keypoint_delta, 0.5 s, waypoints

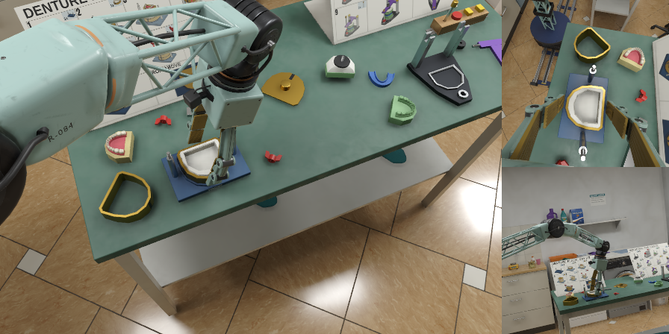R -95 777 466, -28 95 -13, -42 0 91, 108. Camera 832, 1 87 49, 100 -1 0

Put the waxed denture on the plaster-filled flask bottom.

R471409499512507518527506503
